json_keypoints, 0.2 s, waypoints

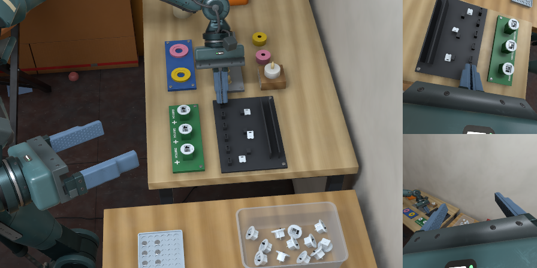R 401 -185 1280, 81 58 -7, 56 -74 37, 110. L 510 349 839, 10 -56 -82, -98 -17 0, 2. Base. Camera 592 -748 1946, -8 66 -75, 100 9 -3
{"right": {"points": [304.4, -255.1, 1288.7, 364.7, -137.1, 1256.1, 438.1, -232.8, 1304.6]}, "left": {"points": [497.7, 416.5, 937.3, 498.7, 347.2, 838.7, 520.4, 351.1, 838.7]}, "base": [0.0, 0.0, 0.000]}

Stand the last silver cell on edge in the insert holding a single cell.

{"right": {"points": [304.2, -255.1, 1288.8, 364.6, -137.1, 1256.2, 437.9, -232.8, 1304.7]}, "left": {"points": [481.5, 409.5, 955.3, 493.5, 343.4, 855.3, 512.6, 349.3, 855.7]}, "base": [-0.2, 0.2, 0.000]}
